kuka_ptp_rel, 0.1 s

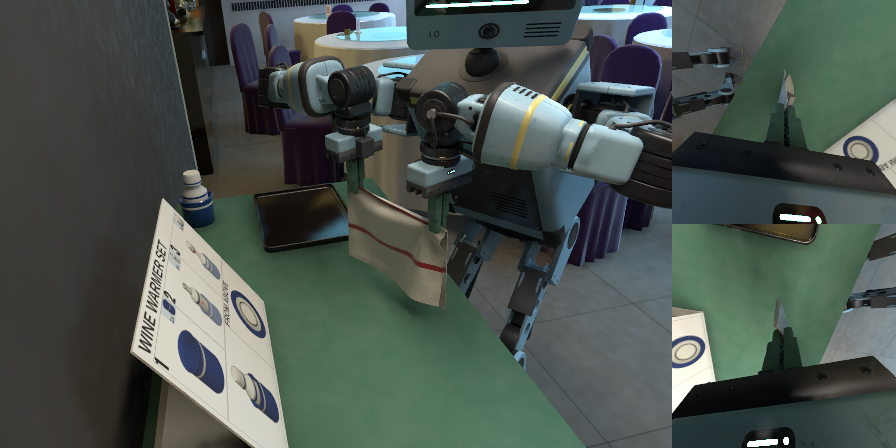R joints 132 32 -83 115 -74 98 4, 415 -106 205, -2 -1 -100, -99 16 1, 3. L joints 129 34 -81 111 102 -100 160, 448 120 203, 1 0 -100, 99 -15 1, 3. Torso joints 368. Base. Camera 1119 570 621, -61 -65 -46, -71 71 -6

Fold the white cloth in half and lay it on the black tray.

R: GRIP(4.4)
L: GRIP(0.0)
